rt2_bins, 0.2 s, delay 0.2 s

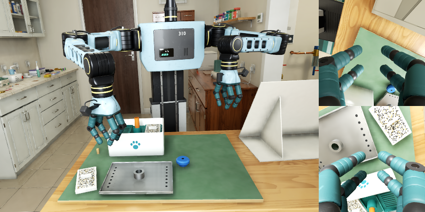R 558 -312 132, 0 0 -100, -51 -86 0, 18, tips 18 -17 131, 19 17 131, -19 17 131, -19 -17 131. L 416 134 160, 1 -1 -100, 97 23 1, 28, tips 18 22 131, 19 -23 131, -19 -22 131, -19 22 131. Base. Camera 1193 -246 416, -95 14 -29, 16 99 -4

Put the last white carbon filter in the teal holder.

0 132 119 124 128 128 100 214 128 128 128 128 128 128 128 128 128 128 128 128 128 128 128 128 128 128 191 128 128 128 128 128 128 128 128 128 128 128 128 128 128 128
